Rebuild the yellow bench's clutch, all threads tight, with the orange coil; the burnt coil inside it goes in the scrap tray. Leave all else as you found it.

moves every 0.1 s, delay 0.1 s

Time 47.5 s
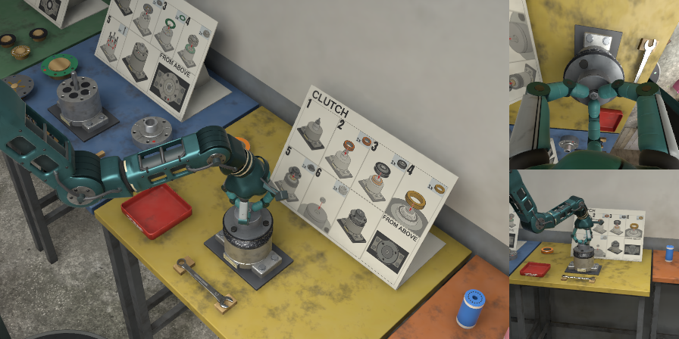C547 R493804501500600501406500465015t500483636i513508636m487508636e412756482

R500500500500493500500t500505500i496498500m499500500
R500501499500475500500t500505500i496498500
R500501499500456500500t500503497i496497496m505497496
R500501500500446500500m506497497
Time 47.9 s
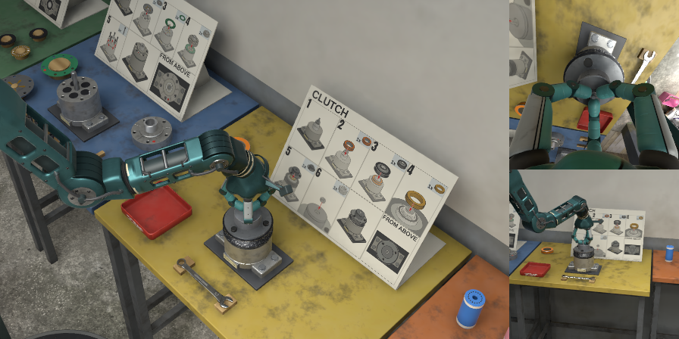C547 R493804501500600500419500442010t500487637i510506637m487508636e413756481

R499501500500444500500i497499497
R500501500500443500500m504498499
R500501500500444501500
R500501500500444501500
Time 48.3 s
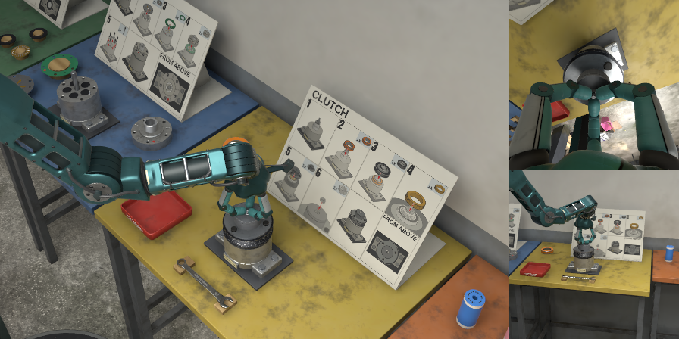C547 R493804501501600500487500401008t500487635i510506635m489506635e423750479

R500501500500444501500
R500501500500446500500
R500501500500450500500
R500501500500466501500
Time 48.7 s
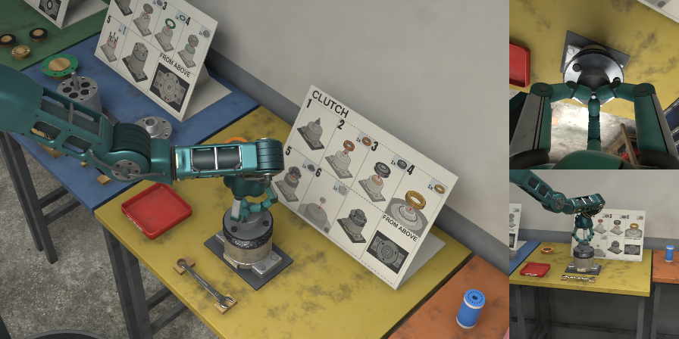C547 R493804501501600500561500421008t500487635i510506635m489506636e437737480

R499501500500485501500
hold
hold
R500502500499502500500t500501500
